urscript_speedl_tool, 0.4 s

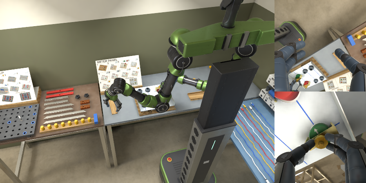R 225 1310 1353, 0 100 -1, 96 0 -27, 20, tips 0 -19 145, 12 18 146, -12 18 146. L -185 1044 970, 0 100 0, -89 0 46, 64, tips 0 41 145, 12 -40 146, -12 -40 146. Base. Camera 1423, -1 68 73, 100 2 0

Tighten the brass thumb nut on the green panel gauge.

speedl(in_tool([0.001, 0.000, 0.000, -0.01, -0.01, 0.03]), a=5) # right
rq_move(246) # right
set_thumb([0.000, 0.005, -0.003]) # right
set_index([0.000, -0.004, -0.003]) # right
set_middle([0.000, -0.006, -0.003]) # right
speedl(in_tool([0.000, 0.000, 0.000, 0.00, 0.00, 0.00]), a=5) # left
rq_move(126) # left
set_thumb([0.000, 0.000, 0.000]) # left
set_index([0.000, 0.000, 0.000]) # left
set_middle([0.000, 0.000, 0.000]) # left
set_base([0.000, 0.000, 0.000])
